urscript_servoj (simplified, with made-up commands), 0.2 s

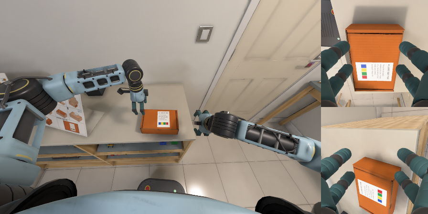R joints 49 62 -71 140 34 -82 -107, 421 -175 962, 53 2 -85, -85 -3 -53, 59, tips 19 -38 131, 19 38 131, -19 38 131, -19 -37 131. L joints 87 39 -91 98 87 -87 -118, 481 136 989, 0 0 -100, 100 4 0, 64, tips 19 40 131, 19 -40 131, -19 -40 131, -19 40 131. Torso joints 753. Base. Head 4 52. Camera 129 5 1446, 62 4 -79, 7 -100 0
right: servoj([0.8610, 1.0819, -1.2390, 2.4365, 0.5944, -1.4348, -1.8609])
right: rq_move(120)
right: set_thumb([0.019, -0.038, 0.131])
right: set_index([0.019, 0.038, 0.131])
right: set_middle([-0.019, 0.038, 0.131])
right: set_ring([-0.019, -0.037, 0.131])
left: servoj([1.5179, 0.6742, -1.5967, 1.7180, 1.5180, -1.5141, -2.0579])
left: rq_move(109)
left: set_thumb([0.019, 0.040, 0.131])
left: set_index([0.019, -0.040, 0.131])
left: set_middle([-0.019, -0.040, 0.131])
left: set_ring([-0.019, 0.040, 0.131])
set_torso([0.753])
set_base([0.000, 0.000, 0.0000])
set_head([0.0687, 0.9022])

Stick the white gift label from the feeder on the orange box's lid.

right: rq_move(119)
right: set_index([0.019, 0.037, 0.131])
right: set_middle([-0.019, 0.037, 0.131])
left: servoj([1.5225, 0.6876, -1.5943, 1.7162, 1.5218, -1.5237, -2.0732])
left: rq_move(113)
left: set_thumb([0.019, 0.039, 0.131])
left: set_index([0.019, -0.039, 0.131])
set_base([0.000, 0.000, 0.0002])
